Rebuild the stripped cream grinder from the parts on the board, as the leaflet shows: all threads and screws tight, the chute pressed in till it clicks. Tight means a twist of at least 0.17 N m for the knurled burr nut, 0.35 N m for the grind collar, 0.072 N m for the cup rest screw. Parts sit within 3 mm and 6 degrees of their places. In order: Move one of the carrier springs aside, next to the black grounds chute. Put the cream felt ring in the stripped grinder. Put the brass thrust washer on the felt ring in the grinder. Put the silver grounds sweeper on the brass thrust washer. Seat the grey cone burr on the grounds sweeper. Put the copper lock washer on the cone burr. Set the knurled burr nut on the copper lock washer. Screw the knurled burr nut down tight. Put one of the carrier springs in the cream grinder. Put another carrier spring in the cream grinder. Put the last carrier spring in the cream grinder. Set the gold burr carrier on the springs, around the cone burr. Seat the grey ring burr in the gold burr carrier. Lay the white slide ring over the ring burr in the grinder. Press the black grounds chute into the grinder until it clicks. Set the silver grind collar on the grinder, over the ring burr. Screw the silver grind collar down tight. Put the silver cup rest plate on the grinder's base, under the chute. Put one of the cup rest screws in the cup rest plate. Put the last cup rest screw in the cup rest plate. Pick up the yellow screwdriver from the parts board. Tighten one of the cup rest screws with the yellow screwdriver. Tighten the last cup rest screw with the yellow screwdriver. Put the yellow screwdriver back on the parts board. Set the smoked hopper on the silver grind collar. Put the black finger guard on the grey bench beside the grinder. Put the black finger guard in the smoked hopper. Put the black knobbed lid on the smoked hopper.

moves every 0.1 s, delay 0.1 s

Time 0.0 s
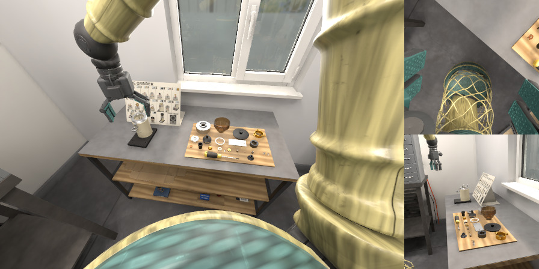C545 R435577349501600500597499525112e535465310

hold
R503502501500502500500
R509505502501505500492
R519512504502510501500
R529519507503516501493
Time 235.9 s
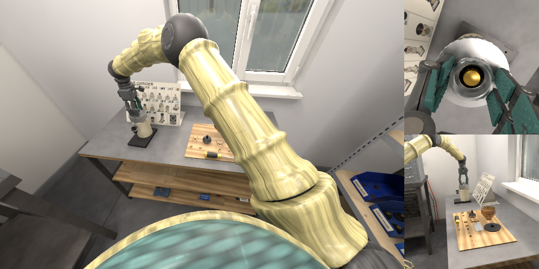C545 R402618416501600499499499400064e490520345

hold
R500499500
R500494500
R502487499
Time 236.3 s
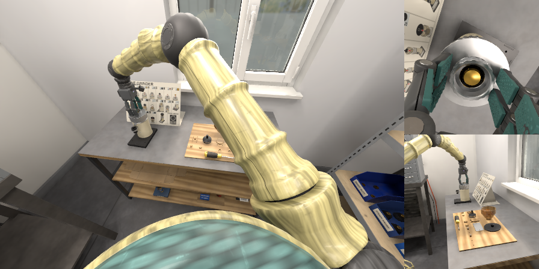C545 R402617416501600499498499400061e490520345

R510478498e512485498
R520473496e521476497
R535483495500501500500e530470497
R547498493500501500503e537469498
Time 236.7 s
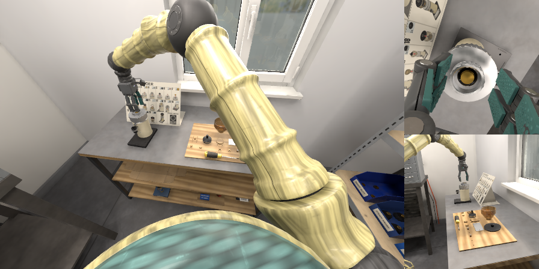C545 R409608415501600500498500400061e495513343

R551508492500501500500e539473500
R552510492500502500500e538476500
R551510492e536479499
R551510492499501500500e536482498
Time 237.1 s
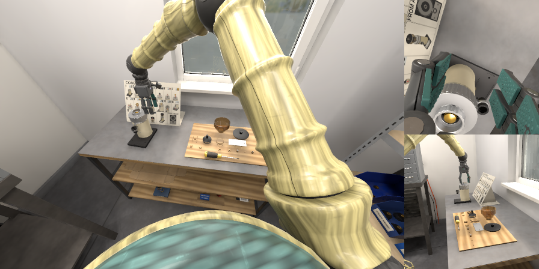C545 R431611411501600500495500400064e512501342

R551511492499501500500e535484498
R552511492500502500500e535485498
R552510492500502499503e535486497
R552510492
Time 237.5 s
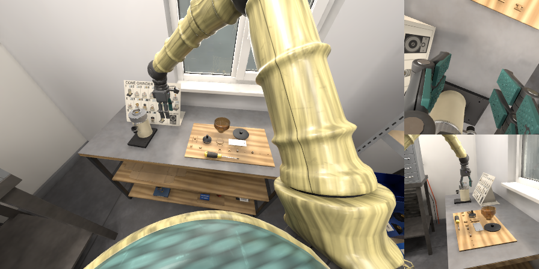C545 R456617407500600500493500400064e531491341

R551510493499501500500
R551510492500502500500e534491496
R552510492e534492496
R552510492e533493496
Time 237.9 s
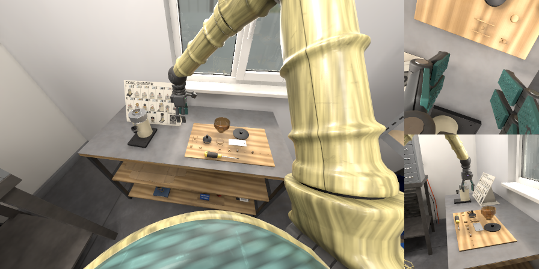C545 R476621404500600500491500400067e542488339

R551510492499501500500e532494495
R551511492499502500503e532495494
R551511492500502499500e532496494
R552510492500502499500e532496494
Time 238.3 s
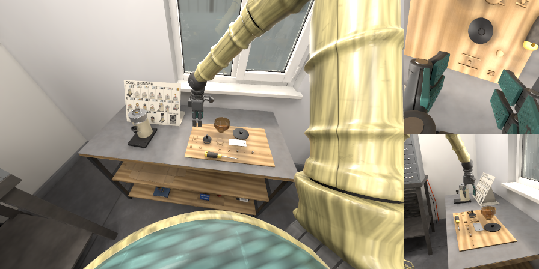C545 R498625400500600500489500401070e557485337

R551510492e532497493
R550510492500501500500e532498492
R551512492500501500500e531500493
R550513493500502500500e530501493
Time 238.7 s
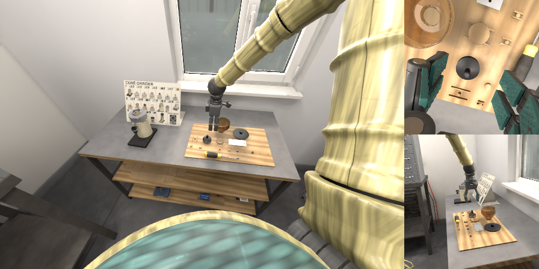C545 R521630397499600500487500401070e572484334

R545514493e525503496
R537515494e520504498
R525512496e512504500
R515509498e506504501
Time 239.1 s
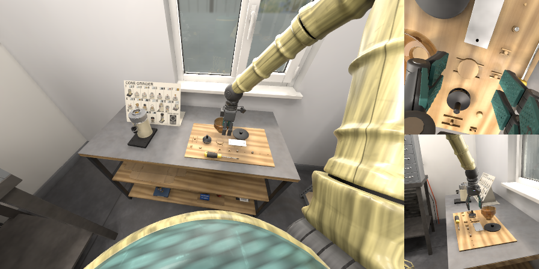C545 R539637394499600500486500401070e584485332

R506504499e501501501
R501501499e499500500
Re498499500
hold
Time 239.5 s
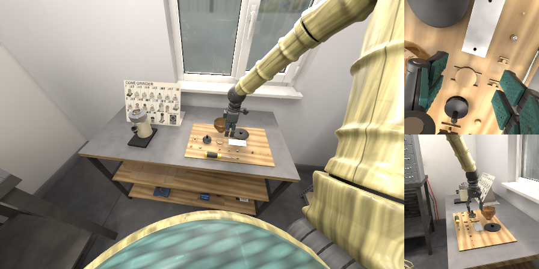C545 R541638394499600500486500401070e586486332

R500500500
R500505500
R500511500500500500495
R500521500e493510512
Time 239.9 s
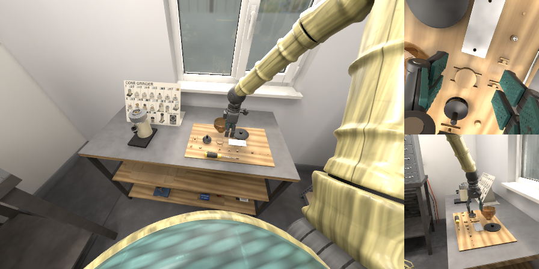C545 R541640394500600500486500401070e585487333

R500529500500500500492e491515517
R500533500e489517520
R500532499e488517519
R500526499e490514515
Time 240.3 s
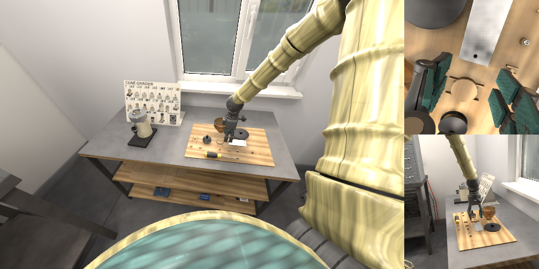C545 R542654393500600500486500401061e580494341

R500519500e492511511
R500514500e494508508
R499513500e494508508
R499510500e495506506
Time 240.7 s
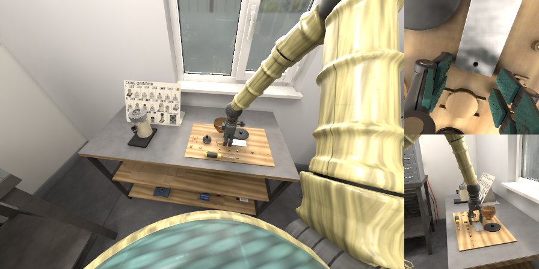C545 R542661394499600500486500401061e577499346

R500506500e497504504
R500503499e499502501
Re499502501
R500503500501500500497
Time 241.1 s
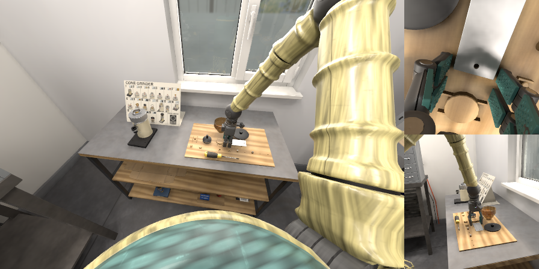C545 R542662394500600500486500401061e577499347

R500503500501500500496
hold
hold
R501500500
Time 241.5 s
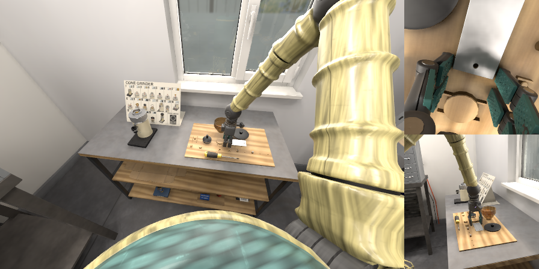C545 R542662394500600499486499401058e577499347

R501497500
R500495500
R499493500500500500503
hold
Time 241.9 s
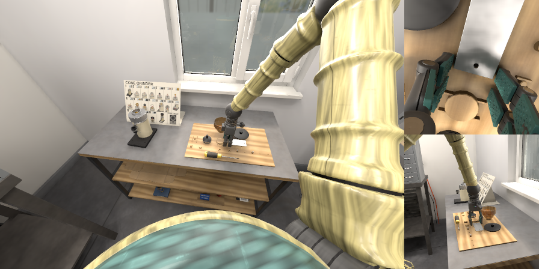C545 R542661393500600500486500401058e576498346

R500498500
hold
R500499500500500500481
hold
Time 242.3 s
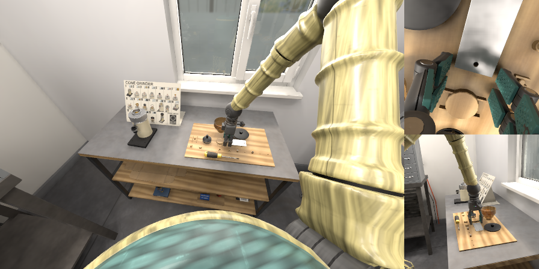C545 R542660394500600500486500401055e577498345

hold
hold
R500498500
R500495500
R500490499e506495494
